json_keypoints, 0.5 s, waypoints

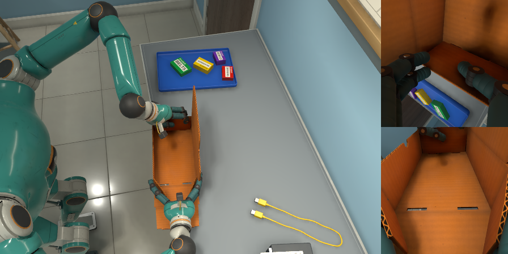R 531 -129 27, 12 96 -25, 99 -12 1, 126, tips 0 -82 142, 12 74 146, -12 72 147. L 571 66 68, 58 21 -79, -82 9 -57, 36, tips 0 26 145, 12 -27 146, -12 -26 147. Base. Camera 466 -568 991, 13 54 -83, 98 -21 1
{"right": {"points": [517.2, -244.5, 57.0, 458.5, -120.6, 26.4, 603.6, -137.6, 27.9], "thumb": [0.0, -81.9, 141.5], "index": [11.5, 74.1, 145.6], "middle": [-11.5, 72.0, 147.1]}, "left": {"points": [501.8, 41.7, 163.1, 548.1, 68.8, 52.2, 593.6, 63.9, 84.0], "thumb": [0.0, 26.4, 145.3], "index": [11.5, -26.9, 146.4], "middle": [-11.5, -26.0, 146.9]}, "base": [0.0, 0.0, 0.000]}

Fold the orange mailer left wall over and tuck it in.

{"right": {"points": [517.3, -245.4, 56.7, 460.6, -121.6, 26.0, 602.1, -138.6, 27.3], "thumb": [0.0, -70.1, 146.4], "index": [11.5, 72.3, 146.8], "middle": [-11.5, 54.5, 152.1]}, "left": {"points": [503.8, 42.8, 160.6, 546.6, 70.7, 47.9, 596.2, 64.6, 81.2], "thumb": [0.0, 29.6, 145.5], "index": [11.5, -26.4, 146.7], "middle": [-11.5, -27.0, 146.9]}}
